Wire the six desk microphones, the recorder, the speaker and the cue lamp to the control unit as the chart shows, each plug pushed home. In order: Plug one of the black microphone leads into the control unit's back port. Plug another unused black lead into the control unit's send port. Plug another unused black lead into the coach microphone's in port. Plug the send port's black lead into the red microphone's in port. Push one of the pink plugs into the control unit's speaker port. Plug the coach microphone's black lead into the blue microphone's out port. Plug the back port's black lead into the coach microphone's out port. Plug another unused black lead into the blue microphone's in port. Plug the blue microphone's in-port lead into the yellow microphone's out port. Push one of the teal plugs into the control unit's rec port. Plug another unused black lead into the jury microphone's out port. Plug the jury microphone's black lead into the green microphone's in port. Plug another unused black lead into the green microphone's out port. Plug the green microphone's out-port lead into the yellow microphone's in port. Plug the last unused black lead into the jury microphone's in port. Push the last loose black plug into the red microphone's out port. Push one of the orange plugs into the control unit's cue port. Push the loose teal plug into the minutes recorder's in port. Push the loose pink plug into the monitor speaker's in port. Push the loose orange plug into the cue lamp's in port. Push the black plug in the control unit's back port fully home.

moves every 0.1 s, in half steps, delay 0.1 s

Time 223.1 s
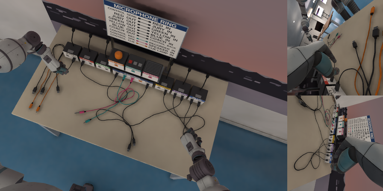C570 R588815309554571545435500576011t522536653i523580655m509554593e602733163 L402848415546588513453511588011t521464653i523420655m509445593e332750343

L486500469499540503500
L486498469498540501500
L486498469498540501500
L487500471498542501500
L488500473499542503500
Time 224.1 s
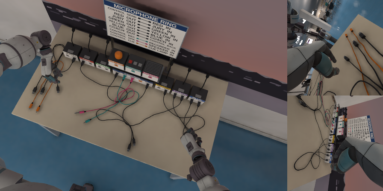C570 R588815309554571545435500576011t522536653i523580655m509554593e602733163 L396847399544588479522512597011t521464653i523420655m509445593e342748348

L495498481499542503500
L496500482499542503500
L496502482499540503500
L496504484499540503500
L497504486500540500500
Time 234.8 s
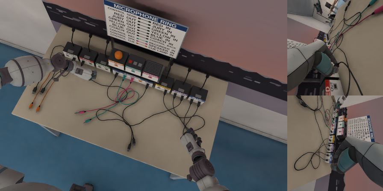C570 R588815309554571545435500576011t522536653i523580655m509554593e602733162 L446854412532585543409514539002t518458653i524428654m509444578e333752343

L517518513502490499500
L509510507
L505502502502498499500t503488497i502511497
Lt503492498i501507498
hold
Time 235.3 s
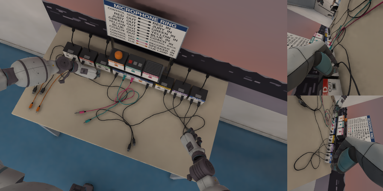C570 R588815309554571545435500576011t522536653i523580655m509554593e602733162 L450857415529584545407514533002t518458653i524428655m509444578e336754344

Lt503492498
hold
hold
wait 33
L503498503497492503500
L507496508495484504500
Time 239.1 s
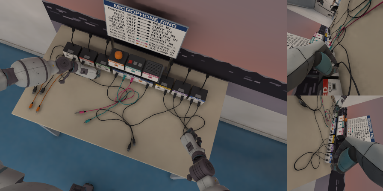C570 R588815309554571545435500576011t522536653i523580655m509554593e602733163 L450857415529584545407514533002t518459653i524428655m509444578e336753344

L509494514497486503500
L506500517499492503500
L506500517499496503500
L506500517
hold
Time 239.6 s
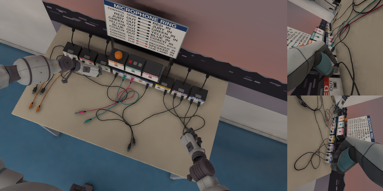C570 R588815309554571545435500576011t522536653i523580655m509554593e602733162 L451857419522586545404512524002t518459653i524428655m509444578e340749347

Lt502490497i502509497
L500500504t502488497i502511497
Lt502486496i502512496
Lt503481494i502516494m500500501
L503502508t504471490i504526489
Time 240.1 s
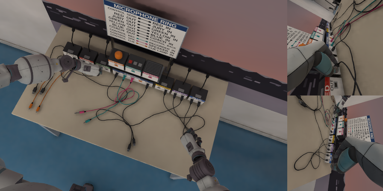C570 R588815309554571545435500576011t522536653i523580655m509554593e602733162 L452857419522586545404512524002t519459653i525429655m509444578e341749347

L504502511t505467487i505530486
L504502516t506467487i506530486
L504502518
L507502519
L507502519
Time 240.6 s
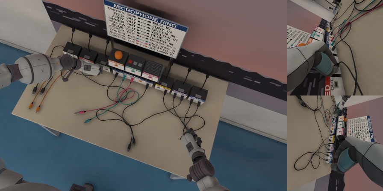C570 R588815308554571546435500576011t522536653i523580655m509554593e602733162 L452857420522586545404512524001t518458653i524429654m509444579e342750348

L505504519
hold
L502502512
hold
Lt506469488i505529487m500500499
L501502508t506473490i505525489
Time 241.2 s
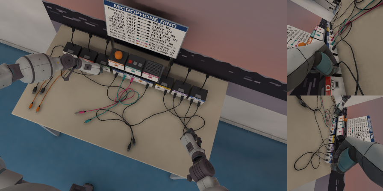C570 R588814308554571546435500576011t522536653i523580655m509554593e602733162 L452857421522586545404512524001t519458653i525429654m509444579e343750348

L499500503t505475492i504523491
L497500497t504477493i503521492
L498500494t504479493i503520492
Lt504480493i502519492
L499500496t505486496i502514495
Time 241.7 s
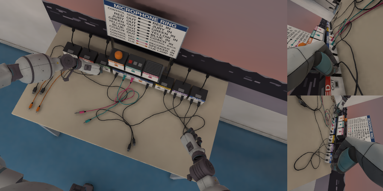C570 R588815309554571545435500576011t522536653i523580655m509554593e602733162 L452857421522586546404512524001t518458653i524428655m509444578e342750348

Lt505485496
Lt505484495i503517494
L500500500t505482494i503518493
hold
hold
hold
L500500500
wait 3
Rt500499500i500501500 Lt506483495i503517494
R493502498500494500500t500495500i500505500 L499500496t502492498i501508498
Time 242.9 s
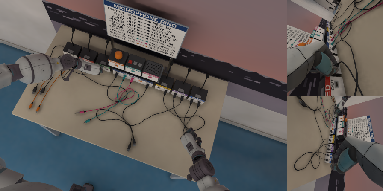C570 R588815309554571545435500576011t522536653i523580655m509554593e602733162 L452857421522586546404512524002t518458653i524428655m509444578e342750348

R486506497500488500500t500493500i499506500 L498498494t499500500i499500500
R477510496500478500500 Lt500501500i500500499
R472512493501470502500 L499496496i500500499
R472510493501472502500 L498490494t501501500i500500499
R477508496503476501500 L497484492t501501500i500499500
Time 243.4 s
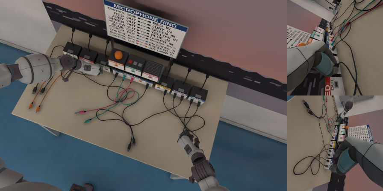C570 R582817308544571555422500562021t521529653i522586655m509554593e601732161 L452856420522586545404512524005t518460653i524426654m509444578e341749348

R478508498501478502500 L497482491t501505499i499495500m500500502
R480510497501478502500 L495482487t502504500i499494501m500501506
R480510497500478500500 L489478481502498499500t502503500m500504507
R480510497500478500500 L485474476t502501500m500501505
R478510498501478502500 L481472473i500499500m500500503
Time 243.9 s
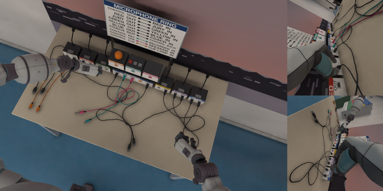C570 R576819307532571563411499546021t521529653i522586655m509554593e602732162 L450851416522586547403512523010t520464653i523420655m509447585e336743346

R473510497501474502500 L470464464503496501500m500500503
R469512497501468502500 L453458453505490502500t501500501m500500503
R464514496501464502500 L439448446507488502500m500500503
R464514496501464502500 L433446439507486502500m500500503
R464514496501464502500 L431450445508486504500m500500503
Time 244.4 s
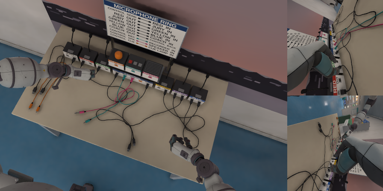C570 R567822306512571570402497519021t521529653i522586655m509554593e603732167 L437839404517583553402510516011t521465654i523419655m509447590e324725340

R469512497501468502500 L435458456508488504500m500500503
R474514499498472501500 L438466465506488504500m500499502e453452460
R472512500498472501500 L436470470506488504500e442478451
R470512500498470501500 L426470474508488504500e425498436
R467514497499468503500 L416474473508486504500e413518421
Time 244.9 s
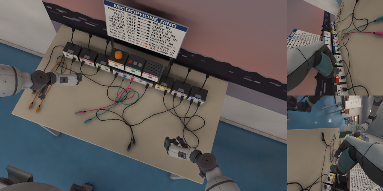C570 R558826305491571570400496492021t521529653i522586655m509554593e605733176 L420830394509580560400507505011t521464654i523419655m509446592e309715328

R466510500501466502500 L408466476508484504500e407530404
R463516499498462501500 L400468473508484505500e404540388
R461516499498460501500 L398466472511484507500e404554373
R461518499498460501500 L397470470511484507500
R462516501498462501500 L402470472508484505500
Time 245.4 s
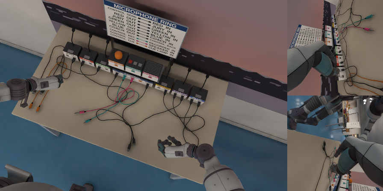C570 R548829305467570563409494459021t521529653i522586655m509554593e608735190 L394821388496574567400503491011t521464654i523419655m509446593e284727297

R460516502496462501500e503522565 L410472476508484505500e445562380
R460518502496460501500e501526566 L431480481507488506500e466532414
R460518502498460501500e499528566 L449486489504492505500e479510442
R461520504498460501500e496534565 L475494494e490504472
R459516504498460501500e493542562 L494496500503498501500
